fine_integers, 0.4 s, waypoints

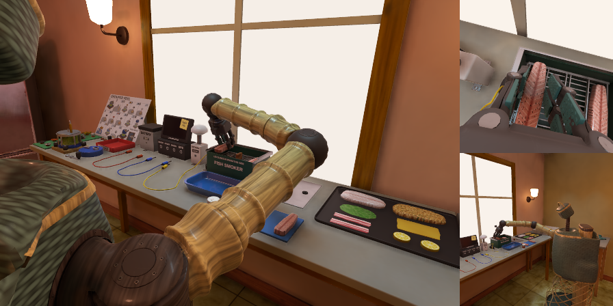R 970 -217 996, 54 -19 -82, -45 -89 -9, 36. Camera -241 -377 1335, 95 11 -31, 13 -99 3
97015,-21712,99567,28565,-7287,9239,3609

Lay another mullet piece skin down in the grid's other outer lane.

97007,-21793,96266,28570,-7281,9239,3428
